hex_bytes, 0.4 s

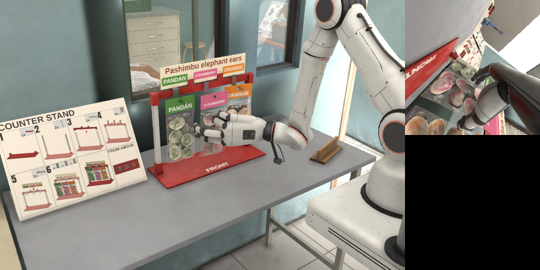R 38 547 1234, -57 1 82, -82 -3 -57, 123, tips 21 -6 177, 34 138 178, 9 138 178, -14 58 90, -31 56 82. Base. Camera 722, 0 43 90, 100 1 0

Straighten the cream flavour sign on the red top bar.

7FD8097138008008001948008008008008008008008008008047F381C7FC7F9821800800800
